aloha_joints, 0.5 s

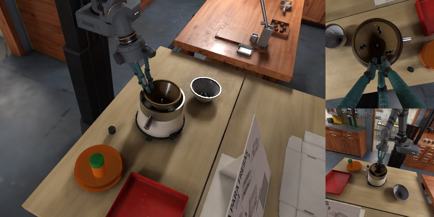R joints 46 4 15 145 70 20 23, 427 -285 175, 39 -1 -92, 46 -86 20, 16. Torso joints 807. Camera 738 -919 835, -24 63 -74, 90 42 7
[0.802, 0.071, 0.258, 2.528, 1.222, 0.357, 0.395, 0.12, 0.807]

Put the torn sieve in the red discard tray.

[0.812, 0.062, 0.142, 2.445, 0.720, 0.473, 0.867, 0.00, 0.807]
